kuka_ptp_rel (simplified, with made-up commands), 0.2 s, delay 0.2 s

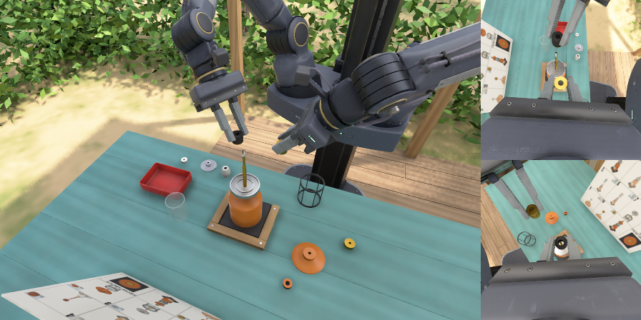R joints 12 30 27 92 3 45 -65, 532 -61 316, 21 61 -77, 95 -33 0, 24. L joints 25 37 52 94 -16 49 -54, 502 34 311, 11 -63 -77, -98 -17 0, 25. Torso joints 541. Base. Camera 894 230 710, -55 -43 -72, -59 81 -4

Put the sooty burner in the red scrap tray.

R: PTP_REL {A1 5.71, A2 2.42, A3 0.07, A4 0.53, A5 0.66, A6 -1.12, A7 -6.29}
R: GRIP(20.4)
L: PTP_REL {A1 -4.60, A2 2.91, A3 -2.11, A4 -3.01, A5 -1.54, A6 -0.79, A7 2.19}
L: GRIP(20.4)
